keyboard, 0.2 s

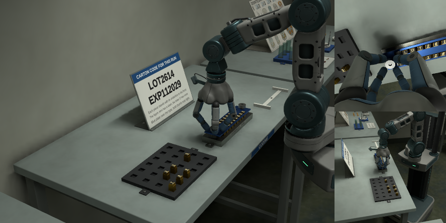R 138 643 1266, 0 100 0, 100 0 -8, 31, tips 0 -26 156, 24 0 157, 0 24 157, -25 0 157. Base. Camera 1604, -1 42 91, 100 3 0

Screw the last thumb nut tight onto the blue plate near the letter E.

> s1 q23 z11 thumb 0 1 0 index -1 0 0 middle 0 -1 1 ring 1 0 1
